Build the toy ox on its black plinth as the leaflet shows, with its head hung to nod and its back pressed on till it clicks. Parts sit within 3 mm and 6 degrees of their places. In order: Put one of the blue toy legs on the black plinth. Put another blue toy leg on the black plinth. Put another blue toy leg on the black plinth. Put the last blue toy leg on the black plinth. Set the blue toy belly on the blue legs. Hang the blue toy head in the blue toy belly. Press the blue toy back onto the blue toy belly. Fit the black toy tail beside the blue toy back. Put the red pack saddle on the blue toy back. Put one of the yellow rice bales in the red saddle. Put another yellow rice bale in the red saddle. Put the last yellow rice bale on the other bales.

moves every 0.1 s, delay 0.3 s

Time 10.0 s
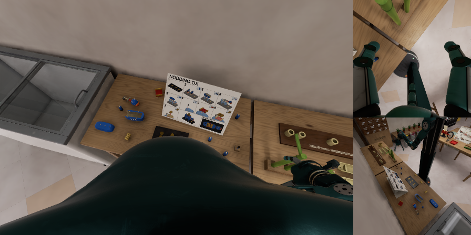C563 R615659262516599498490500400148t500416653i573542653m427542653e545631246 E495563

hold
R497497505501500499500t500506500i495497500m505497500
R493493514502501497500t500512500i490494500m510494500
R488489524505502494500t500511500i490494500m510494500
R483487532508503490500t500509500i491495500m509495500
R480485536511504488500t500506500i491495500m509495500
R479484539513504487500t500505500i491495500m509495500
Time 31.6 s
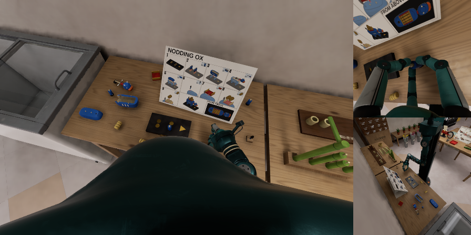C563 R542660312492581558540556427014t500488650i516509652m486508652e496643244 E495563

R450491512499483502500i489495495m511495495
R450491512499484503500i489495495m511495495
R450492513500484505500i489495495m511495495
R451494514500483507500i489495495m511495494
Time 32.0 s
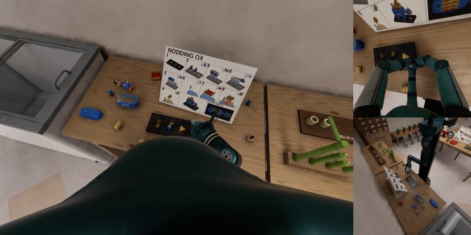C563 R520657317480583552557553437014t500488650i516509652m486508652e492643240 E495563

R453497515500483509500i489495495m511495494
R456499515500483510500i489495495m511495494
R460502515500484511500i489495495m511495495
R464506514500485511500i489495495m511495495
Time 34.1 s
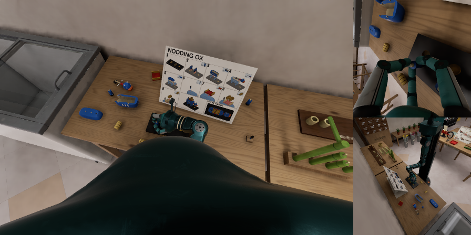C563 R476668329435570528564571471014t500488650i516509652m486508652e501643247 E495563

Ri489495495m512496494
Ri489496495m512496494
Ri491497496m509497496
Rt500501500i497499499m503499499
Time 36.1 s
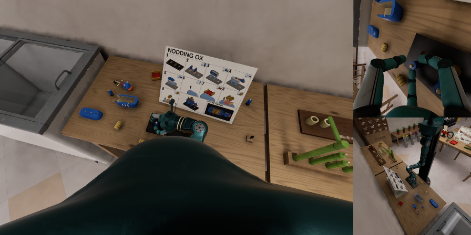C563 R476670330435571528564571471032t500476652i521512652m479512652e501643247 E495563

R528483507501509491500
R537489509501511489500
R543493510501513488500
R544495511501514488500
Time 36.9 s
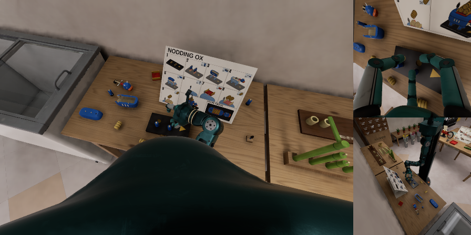C563 R498658335459581541570557457039t500472652i524514652m476514652e502643250 E495563

R550500511502516493500
R550500509502516494500
R551498506502515495500
R551497503503515497500
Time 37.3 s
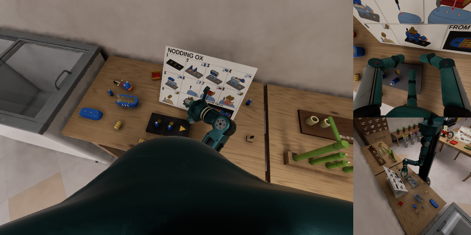C563 R522658341483585550565548441039t500472652i524514652m476514652e506643253 E495563

R551496499503515498500
R551495496503515499500
R551493493504515500500
R550492490505514502500
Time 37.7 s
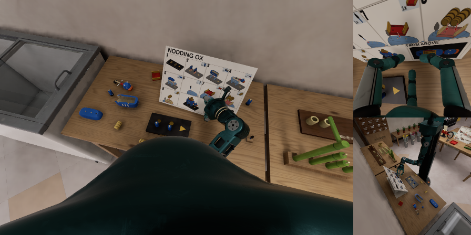C563 R542657343497584555554547430039t500472652i524514652m476514652e510642256 E495563

R549491489506514503500
R550490489506514504500
R548490491506514506500
R544491495507514508500
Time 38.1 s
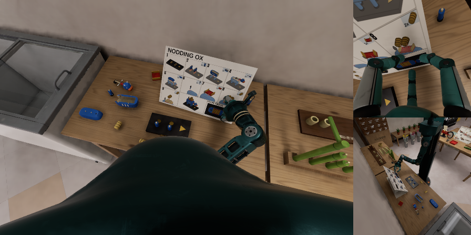C563 R564654340508580559538552423039t500472652i524514652m476514652e516641257 E495563

R539494501507514510500
R534498508507513511500
R529508520506512510500
R524518531505510509500
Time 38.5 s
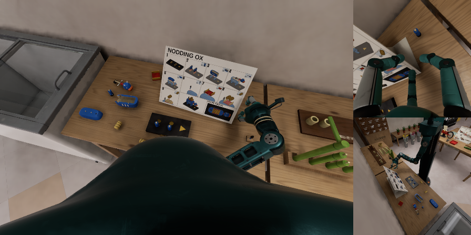C563 R587649337514575565513563424039t500472652i524514652m476514652e524639258 E495563

R518527537504507507500
R512531538502504504500
R508531533501502502500
R505526526
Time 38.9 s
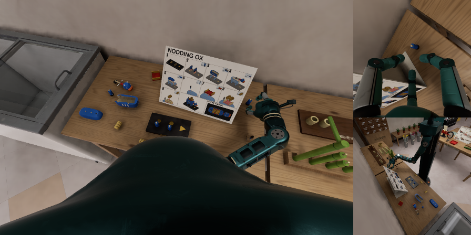C563 R598653345513572568493570428039t500472652i524514652m476514652e532636263 E495563

R501515515
hold
R499500501
hold
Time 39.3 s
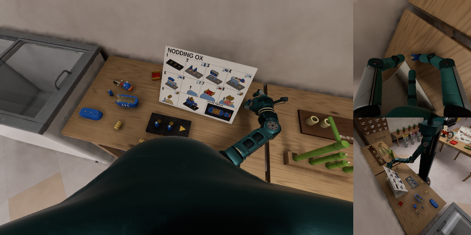C563 R602666359512571570487571430039t500472652i524514652m476514652e538631270 E495563

hold
R501503502
R502506504
R502509508
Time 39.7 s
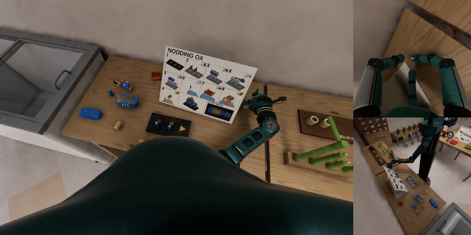C563 R602666360513571570487571430039t500472652i524514652m476514652e538630271 E495563

R502511511t500502500i498499500m502499500
R502511511t500508500i493496500m507496500
R502509509t500512500i490494500m510494500
R501505505t500501500i499499500m502499500
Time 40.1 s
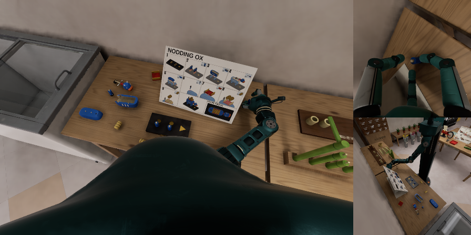C563 R603669362512571570487571430039t500472652i524514652m476514652e540629273 E495563

Rt500504498i494496497m507496497
Rt500504500i497498500m503498500
Rt500503499i497498499m503498499
R500500500t500504499i494497498m506497498
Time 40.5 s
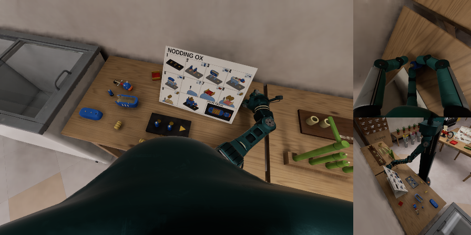C563 R603673366512571570487571430025t500479652i518510652m482510652e542626276 E495563

Rt500506497i490494495m510494494
hold
Rt500503498
hold
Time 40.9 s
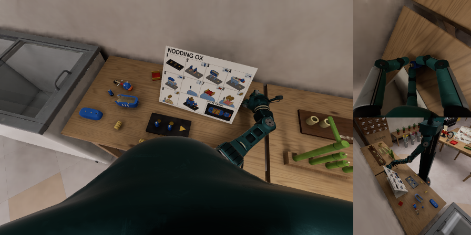C563 R603672366513571570487571430018t500484651i516509652m485509652e542626276 E495563

hold
R500491500
R500481498500501499500
R503473489498504496500i491495495
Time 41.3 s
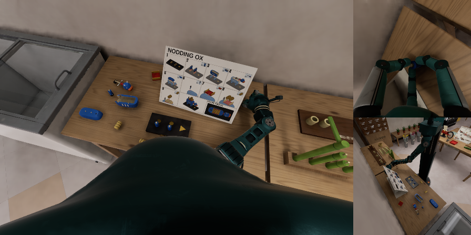C563 R603672366513571570487571430015t500488649i515509652m485508651e542626276 E495563

R506469479496508492500
R508467470495511490500
R507468465495512490500
R507469462495511490500
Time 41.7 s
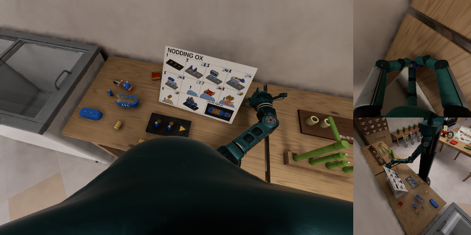C563 R604666364516571568488570430015t500488649i515509652m485508651e539629274 E495563

R506470461496511491500
R505471460496511492500
R504472460496511492500
R504473461496511492500
